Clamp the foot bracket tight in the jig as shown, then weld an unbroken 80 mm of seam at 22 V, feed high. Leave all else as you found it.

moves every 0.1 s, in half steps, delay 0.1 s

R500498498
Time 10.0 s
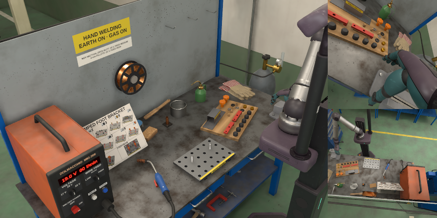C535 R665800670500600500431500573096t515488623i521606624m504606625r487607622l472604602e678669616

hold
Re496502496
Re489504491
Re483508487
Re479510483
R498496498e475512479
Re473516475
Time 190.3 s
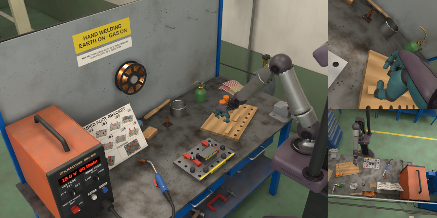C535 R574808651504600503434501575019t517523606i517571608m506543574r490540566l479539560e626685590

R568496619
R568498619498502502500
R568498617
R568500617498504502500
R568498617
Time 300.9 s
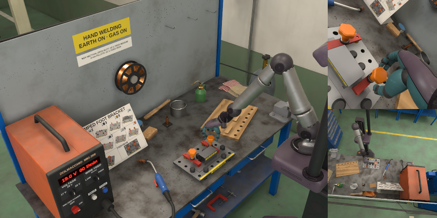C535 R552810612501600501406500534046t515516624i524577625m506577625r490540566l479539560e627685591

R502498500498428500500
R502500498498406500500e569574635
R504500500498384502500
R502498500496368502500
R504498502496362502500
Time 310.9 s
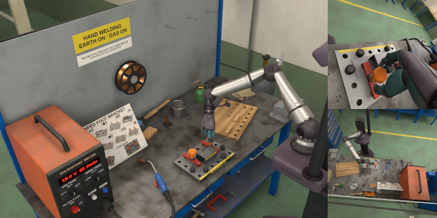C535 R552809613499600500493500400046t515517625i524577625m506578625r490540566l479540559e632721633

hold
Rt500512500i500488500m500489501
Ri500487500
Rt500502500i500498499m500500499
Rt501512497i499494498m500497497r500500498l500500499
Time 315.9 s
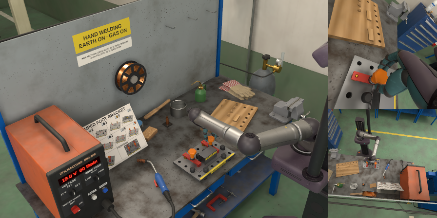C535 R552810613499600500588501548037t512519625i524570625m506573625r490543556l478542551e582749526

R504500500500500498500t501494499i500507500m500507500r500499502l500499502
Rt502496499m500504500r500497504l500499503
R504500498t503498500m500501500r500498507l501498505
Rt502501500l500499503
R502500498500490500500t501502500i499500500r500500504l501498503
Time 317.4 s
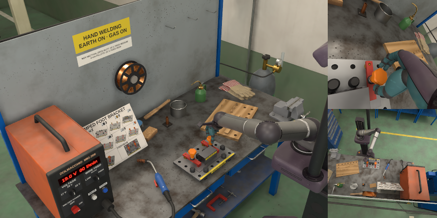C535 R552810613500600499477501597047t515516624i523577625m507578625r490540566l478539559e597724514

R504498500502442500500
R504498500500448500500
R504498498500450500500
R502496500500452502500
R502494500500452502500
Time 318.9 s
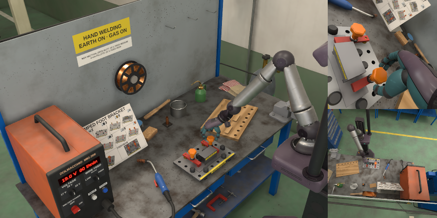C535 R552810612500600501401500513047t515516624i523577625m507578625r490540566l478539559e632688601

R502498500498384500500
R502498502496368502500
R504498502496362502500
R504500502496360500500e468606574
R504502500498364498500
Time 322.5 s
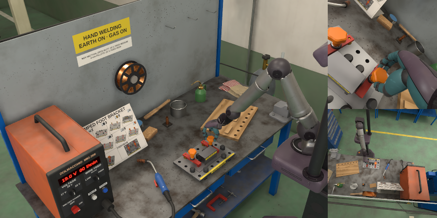C535 R552810612500600499420501559034t516523624i525571625m506572625r490542556l478541551e618685573

R504502506502542500500e435558333
R502502506502542500500e435580323
R502500504502542498500e441596327
R502500504502542498500
R502502506502554498500e454634350
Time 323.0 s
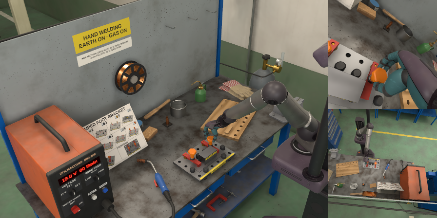C535 R552810612499600499443501582034t517522624i526571625m506571625r490542556l478541551e605696540

R502500506502570498500t500535487m500485495
R502500504504584498500
R502500504502600498500
R504500504502618498500
R506500504502632496500
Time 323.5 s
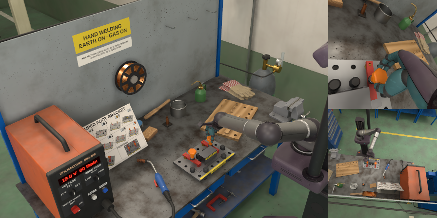C535 R551810612499600499492501600034t514521624i525569625m506571625r489542556l478541551e596728512

R506500504502638496500t505536487i496485496r500501500e437604555
R506500504500630494500
R506500502500614496500e444544587
R506500502500582496500
Rt508536487
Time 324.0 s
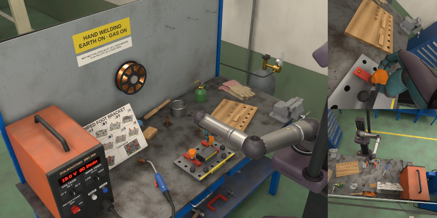C535 R551810613498600500577501564034t511522624i524569625m506571625r490543556l478541551e585749521

hold
R506500500498504498500
hold
hold
Rt506525493i498490497m500490496
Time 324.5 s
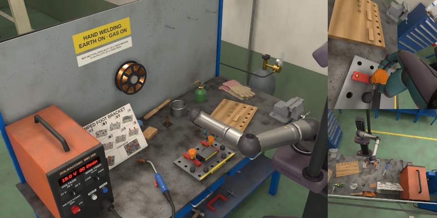C535 R551810612499600501588501548034t512522624i524569625m506571625r490543556l478541551e582750526

Rt501506499i500498499m500497499
Rt500499500i500502500m500501500
Rt500497500i500503500m500503500
Rt501494500i500506500m500507500r500499501l500500501
Rt503495500i500506500m501507500r500498503
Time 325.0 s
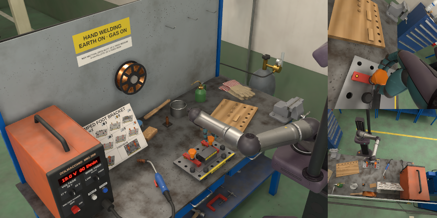C535 R552810613499600500588501548039t511518624i524571625m505573625r490543556l478541551e582750526

Rt503498500m501502500r500499503l500499504
Rt502501500r500499506l501497505
R504500498500494500500r500499505l501498506
R504498500500480500500r500500503l501500503
R502498500500456500500r500500502l500501503
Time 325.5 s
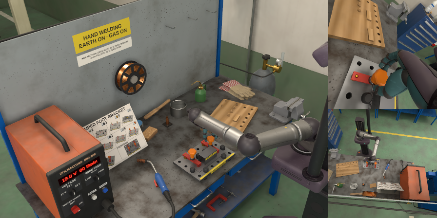C535 R552810613500600500587500549047t514516624i524577625m506578625r490541563l478539556e582750526

R502498500500420500500r500500502l500500502e535486436
R502498500500390500500
R504498498500370500500e560444421
R504498498502366500500r500499501
R506498500502374500500
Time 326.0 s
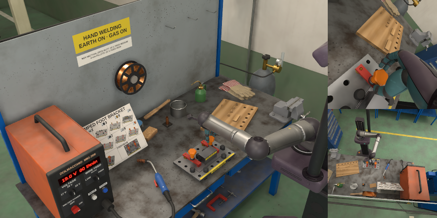C535 R551810613500600499544501590047t514516624i524577625m506577625r490541565l478539559e590745514

R506498500504386502500
R506498500502404502500
R504498500502424502500e535354590
R502498500502440502500
R502498500502450502500
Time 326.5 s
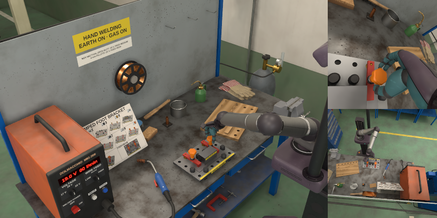C535 R552811613500600499465501594047t514516624i524577625m506577625r490540566l478539559e599714521

R502498500500452502500
R504498500500452500500
R504496500500454500500
R502494500500456502500
R500492498500458502500
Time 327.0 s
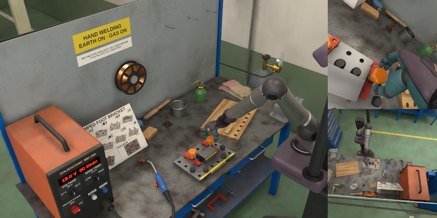C535 R552811613501600499434501575047t514516624i524577625m506577625r490540566l478539559e609691552

R500492498500458502500
R500494498500458502500
R500496498500458502500
R502496500498456502500
R502498498498448502500
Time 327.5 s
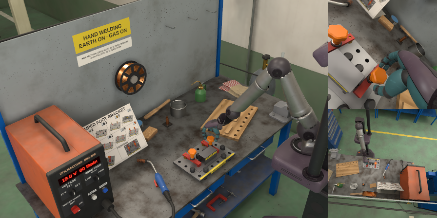C535 R552810613501600501414500551047t514516624i524577625m506577625r490540566l478539559e621685581

R502498500498440500500
R502498500498434500500
R502498500498424500500
R502498500498404502500e571568636
R502498500498382502500
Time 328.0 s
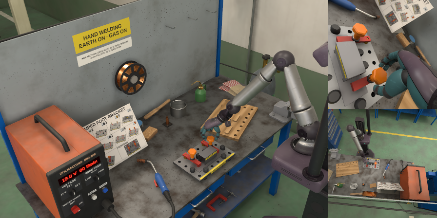C535 R552810612501600501400501508047t514516624i524577625m506577625r490540566l478539559e634690606

R502498502496368502500
R504498502496362502500
R504500502498362500500
R506502500498364500500
R504502498498376498500
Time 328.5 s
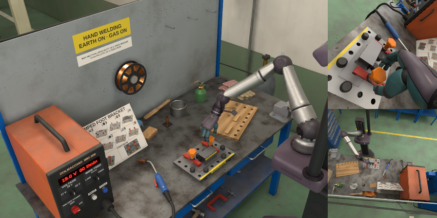C535 R551810613499600501435500424047t514516624i524577625m506577625r490540566l478539559e641710629

R504502498498396496500
R504502496498434496500
Ri500499500
R504502498500490498500
R504500498t501507500i500493500m500493500
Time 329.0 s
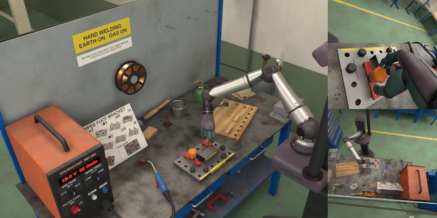C535 R552810613499600500497500400047t514516624i524578625m506577625r490540566l478539559e629722632

Rt501512500i500488500m500488500
Rt500512500i500498500m500500499
Rt500501500i499499500m500498499
Rt501515496i498492498m500492497r500501498l501500498
Rt503526491i498483496m499483495r500500497
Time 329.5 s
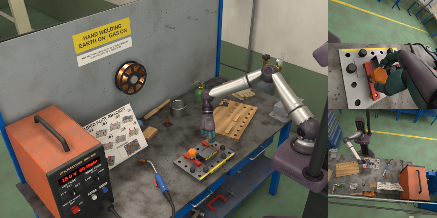C535 R552810613500600500498500400038t515523625i524575626m506575625r490540566l478539559e628722632

R502500500500504500500t503531489i498481495m499481494r500500497l501501497
R502498500500518500500t504533488i498479495m500480493r500500497
R504498500500540500500r500500497l501500498
R504498500500576500500r500500497l500500498
R504498500500608500500r500500497l500500498
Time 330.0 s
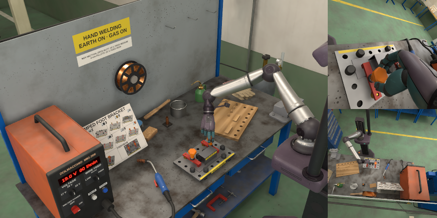C535 R552810612500600500484500401034t515524624i525572626m507573625r490540561l479540555e630721632

R502498500500630500500
R502500500500638502500r500501497l500501498
R502500500500642502500
R502500502500638500500
R502500502502622500500t504535487i497482495m499483494r500501499l500501498
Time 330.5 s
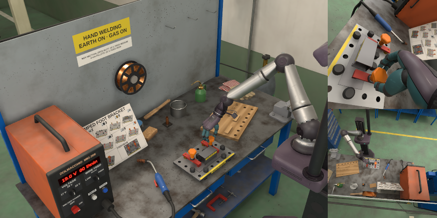C535 R552810612501600499410500457034t515523624i525571626m507572625r490541557l478541552e642704625

R502500502502606500500
R502500502502592502500
R502500502502578502500r500501499
R502500502502564500500
R500500504502554500500
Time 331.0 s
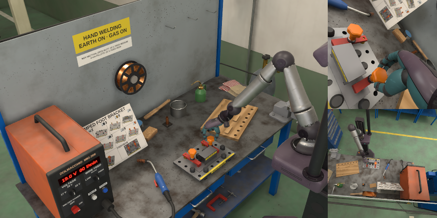C535 R552810612500600499404500529034t515523624i525571626m507572625r490542556l478542551e631687599

R502500504502550500500e442490389
R502502504502550500500
R502502504502548498500
R502502504502544498500
R502504504502542498500
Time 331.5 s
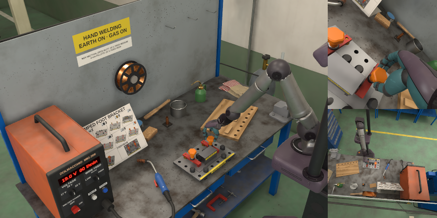C535 R552810612500600499422501563034t517523624i525571626m507571625r490542556l478542551e618685574

R502502504502540500500
R500502504502540500500
R500500502502540500500
R500500502502540498500e450608342
R500500504502550498500
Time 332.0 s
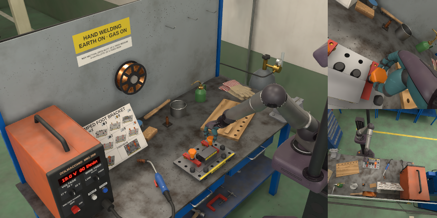C535 R552810612499600499445501584034t517522625i525571625m507571625r490542556l478542551e605696540

R500500504502564498500e456660356
R500500504502578498500t501536487m499486495r499501500
R500500504502592498500
R500500504502612498500
R502500504502628496500e450652499
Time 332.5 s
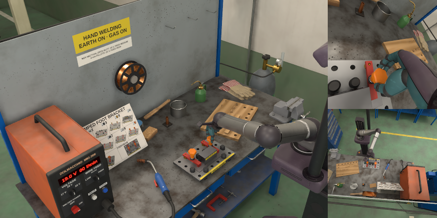C535 R552810612499600498496501600034t514521624i525570625m506570625r490543556l478542551e597727513

R504500504502636496500
R504500504502632496500t507536487i497485496m500485495e438578575
R506500504500620496500
R506500504500594496500t509536487
R506500504498556496500
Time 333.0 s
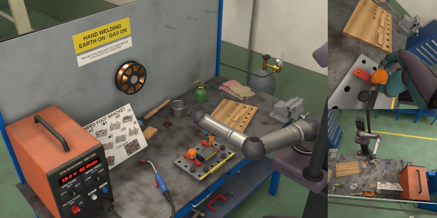C535 R551810612498600500578501562034t511522624i524570625m506571625r490543556l478542551e585750520

Rt509537486i498484495
hold
hold
Rt509536486
Rt508529491i498487497m500487496
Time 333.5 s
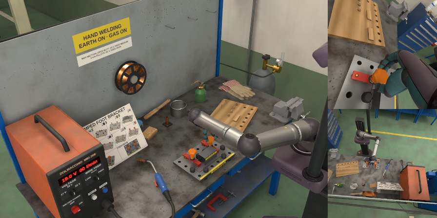C535 R552810612499600500588501548034t512522624i524570625m506571625r490543556l478542551e582750526

Rt503512498i499495499m500495499
Rt500499500i500501500m500501500
R504500502t500498500i500503500m500503500
Rt500497500i500505500m500505500
Rt502495500i500506500m500507500r500500503l500499501
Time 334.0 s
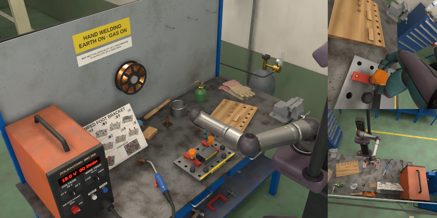C535 R552810613499600500588501548040t512518624i524572625m506574626r490543556l478542551e582750527

Rt503496500m500503500r500498506l501498505
Rt503499500r500499503l500499504
R504498498500498500500t501501500r500498505l501499506
R502498500500486500500r500499504e505510486
R502498500500466500500t500501500i499500500r500498503l501499504
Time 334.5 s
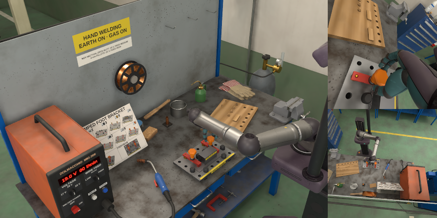C535 R552810613500600500587500549047t515515624i524577625m506578626r490541562l478539557e582750526

R502500500500430500500t500501500r500500502l500500502
R502500498500396502500r500500502
R504498498500374502500e560450415
R504496498502366500500
R506496500504372500500
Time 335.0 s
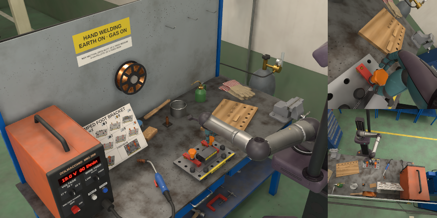C535 R551811613499600498541502591047t515516624i523577625m506578626r490540566l478539560e589747514

R504498500504382500500
R506500500502398502500e539338556
R504498500502420502500
R504498500502438502500
R504498500502450502500
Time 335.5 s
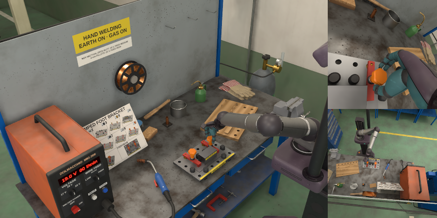C535 R552811613500600499464501593046t515516624i523577625m506578626r490540566l478539560e598717518

R504498500500454502500
R504498500500456500500
R502498500500456500500
R502498498500458500500
R502494500500460502500e565442671
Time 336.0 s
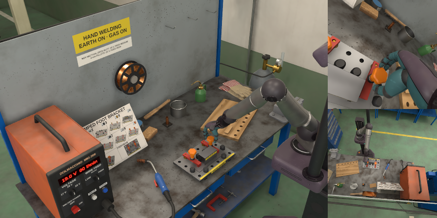C535 R552812613501600499435501576046t515516624i523577625m506578626r490540566l478539560e607693547

R500492500500460502500
R500492500500460502500
R500494498500460502500
R500494498500462502500
R502496498498462502500
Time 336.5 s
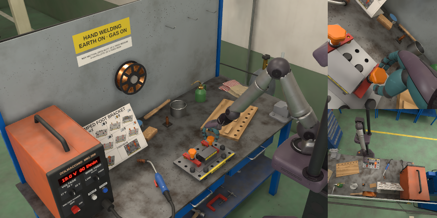C535 R552811613501600501415500553046t515516624i523577625m506578626r490540566l478539560e619685578

R502498498498454500500
R502500500498442500500
R502498500498432502500
R502498500498424502500
R502496500498404502500
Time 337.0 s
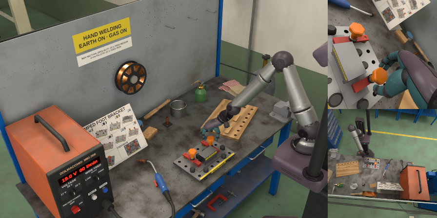C535 R552811612501600500401501515046t515516624i523577625m506578626r490540566l478539560e631688600

R502496500498382502500e559584629
R504496504498368502500
R504498504498362502500
R504500502498362500500
R504502500498364500500
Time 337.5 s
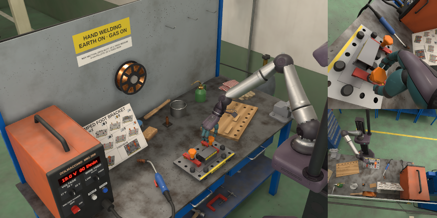C535 R552810613500600501427500432046t515516624i523577625m506578626r490540566l478539560e641704625

R504502498498374498500
R504502498498394498500
R504502496498430498500
hold
R504500498500488498500
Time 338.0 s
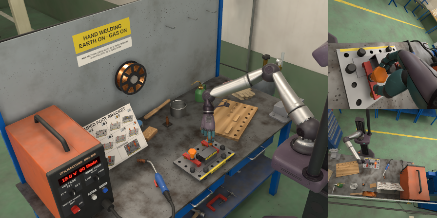C535 R552810613499600500495500400047t515516624i523577625m506578626r490540566l478539560e630720632

Rt500506500i500494500m500493500
R502500498t500512500i500488500m500487500
Rt500512500i501500500m500497500
Rt500502499i500499499m500498498
Rt501514496i499493498m500492496r500500498l501500498
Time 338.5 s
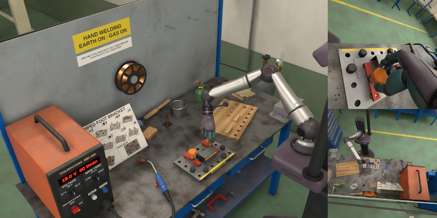C535 R552810612500600500498500400037t515522625i524575626m506574627r490540566l478539560e628721631

Rt503525491i498484496m500484494r500500497
R502498500500502500500t503531489i498481496m500482494l501500497
R502498500500516500500r500500497
R502498500500536500500t504532489i498481496m499481494r500500497l501500497
R502498500500574500500i497481495r500500497
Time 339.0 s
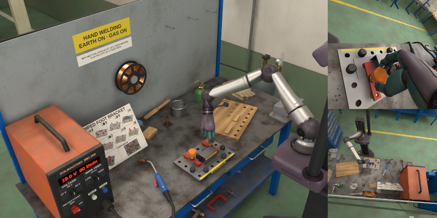C535 R552811612500600500493500400034t515524624i525573625m506573625r490540562l479539556e628721631

R502498500500606500500t504532488r500500497l500500498
R502498500500628500500r500501497l500500498
R502498500500638500500
R502498500500640502500t503533488m500483494r500501498l500501498
R502500500502636502500
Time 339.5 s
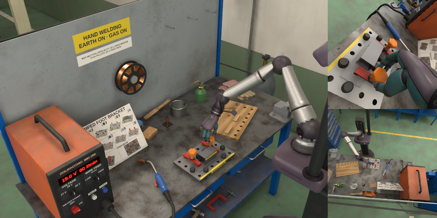C535 R552810612501600499422500438034t516523624i524572625m505572625r490541558l479539553e640708628

R502500502502624502500
R502500502502608500500i498483495r500501499l500501499
R500500502502596500500
R500500502502580500500
R500500504502566500500r499501499l500501500
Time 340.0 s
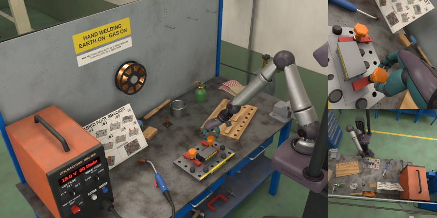C535 R552811612501600499402501519034t515523624i524571625m505572625r490542557l478541551e634690605

R502500504502554500500e442482395
R502500504502550500500
R502500504502548500500
R502502504502548500500
R502502504502544498500t501534487m500485494
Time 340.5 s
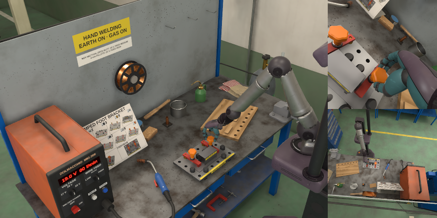C535 R552811612500600499418500557034t516523624i525572625m505571625r489543556l478542551e621685581

R502502504502540498500
R502502504502538498500
R500502504502536500500e437574327
R500500504502536500500e446588339
R500500504502536500500m500486496e455594360
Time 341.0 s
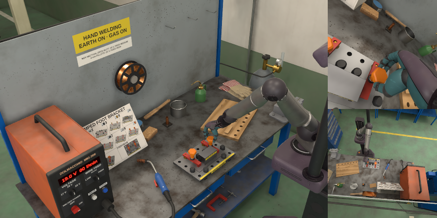C535 R552811612500600499439501579034t516522624i525571625m506571625r489543556l478542551e607693547

R500500504502540498500e459608364
R500500504502554498500
R500500504502568498500
R502498504504580498500
R502498504502598498500
